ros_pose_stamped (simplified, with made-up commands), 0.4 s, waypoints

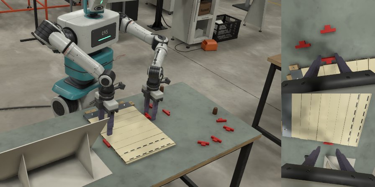R 462 -356 98, 0 0 -100, 94 -35 0, 65. L 493 -19 12, 0 0 -100, 93 -36 0, 56. Base. Camera 1228 -1304 1006, -46 73 -50, 82 57 8
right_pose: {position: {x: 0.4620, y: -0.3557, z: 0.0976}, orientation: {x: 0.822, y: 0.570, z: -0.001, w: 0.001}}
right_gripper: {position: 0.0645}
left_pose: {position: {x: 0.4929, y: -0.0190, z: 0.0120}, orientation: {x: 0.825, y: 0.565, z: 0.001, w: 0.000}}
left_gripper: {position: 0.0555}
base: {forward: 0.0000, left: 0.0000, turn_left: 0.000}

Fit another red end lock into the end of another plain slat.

right_pose: {position: {x: 0.4621, y: -0.3557, z: 0.0978}, orientation: {x: 0.821, y: 0.570, z: -0.001, w: 0.002}}
left_pose: {position: {x: 0.4855, y: -0.0347, z: 0.0121}, orientation: {x: 0.826, y: 0.564, z: 0.001, w: 0.000}}
left_gripper: {position: 0.0496}
base: {forward: -0.0001, left: 0.0000, turn_left: 0.000}
